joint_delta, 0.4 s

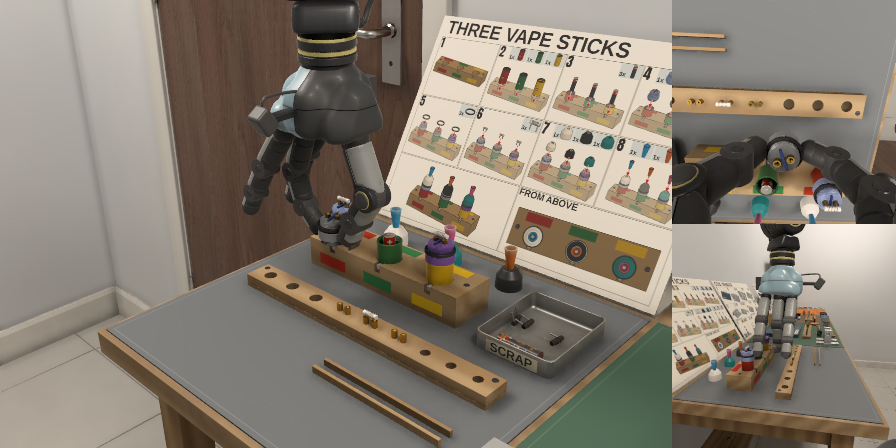R joints 8 36 37 117 -34 38 -45, 596 216 105, 0 1 -100, -11 99 1, 28, tips 0 -27 175, 30 107 171, 0 24 177, -30 101 174. Torso joints 498. Camera 145 -393 448, 54 73 -42, 79 -61 -3

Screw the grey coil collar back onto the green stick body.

R467517435405572540690485t500507498i500495503m500489497r500494503 T501
